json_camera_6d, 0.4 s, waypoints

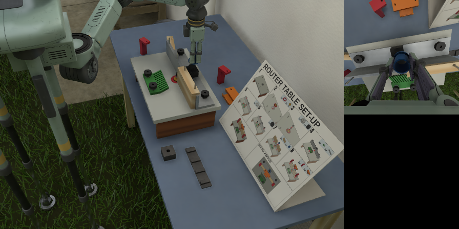R 89 -238 1347, 0 70 71, 13 70 -70, 34. Base. Camera 1030, 1 -70 -71
{"arm": {"position": [0.089, -0.238, 1.347], "rotation": [0.991, -0.094, 0.095, 0.134, 0.704, -0.698], "gripper": 0.034}, "base": [0.000, 0.000, 0.000]}

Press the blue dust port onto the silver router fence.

{"arm": {"position": [0.083, -0.235, 1.368], "rotation": [0.985, -0.121, 0.121, 0.171, 0.701, -0.693], "gripper": 0.025}, "base": [0.000, 0.000, 0.000]}
